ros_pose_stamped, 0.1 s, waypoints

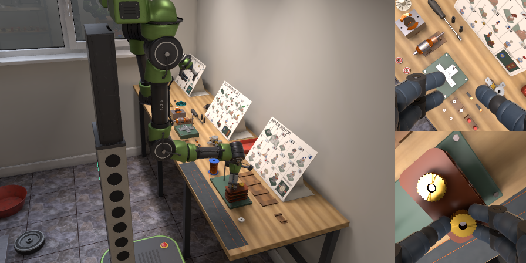R 433 -159 97, -1 -1 -100, -52 -85 2, 18, tips 0 -17 144, 12 17 146, -12 18 146. L 437 545 404, 32 27 -91, 73 -68 5, 32, tips 0 25 145, 12 -24 147, -12 -24 147. Base. Camera -198 -1322 1074, 31 83 -47, 94 -34 3
right_pose: {position: {x: 0.4328, y: -0.1594, z: 0.0971}, orientation: {x: 0.962, y: -0.271, z: -0.004, w: 0.008}}
right_gripper: {position: 0.0177}
right_thumb: {thumb_x: 0.0000, thumb_y: -0.0170, thumb_z: 0.1440}
right_index: {index_x: 0.0115, index_y: 0.0171, index_z: 0.1457}
right_middle: {middle_x: -0.0115, middle_y: 0.0184, middle_z: 0.1462}
left_pose: {position: {x: 0.4375, y: 0.5451, z: 0.4039}, orientation: {x: -0.893, y: -0.394, z: -0.207, w: 0.062}}
left_gripper: {position: 0.0315}
left_thumb: {thumb_x: 0.0000, thumb_y: 0.0246, thumb_z: 0.1454}
left_index: {index_x: 0.0115, index_y: -0.0237, index_z: 0.1465}
left_middle: {middle_x: -0.0115, middle_y: -0.0243, middle_z: 0.1469}
base: {forward: 0.0000, left: 0.0000, turn_left: 0.000}

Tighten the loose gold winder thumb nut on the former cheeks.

right_pose: {position: {x: 0.4320, y: -0.1586, z: 0.0973}, orientation: {x: 0.869, y: -0.495, z: 0.001, w: 0.001}}
right_gripper: {position: 0.0028}
right_thumb: {thumb_x: 0.0000, thumb_y: -0.0110, thumb_z: 0.1420}
right_index: {index_x: 0.0115, index_y: 0.0132, index_z: 0.1442}
right_middle: {middle_x: -0.0115, middle_y: 0.0128, middle_z: 0.1441}
left_pose: {position: {x: 0.4371, y: 0.5454, z: 0.4040}, orientation: {x: -0.896, y: -0.389, z: -0.207, w: 0.059}}
left_gripper: {position: 0.0314}
left_thumb: {thumb_x: 0.0000, thumb_y: 0.0240, thumb_z: 0.1454}
left_index: {index_x: 0.0115, index_y: -0.0238, index_z: 0.1464}
left_middle: {middle_x: -0.0115, middle_y: -0.0243, middle_z: 0.1470}
base: {forward: -0.0002, left: -0.0001, turn_left: 0.000}
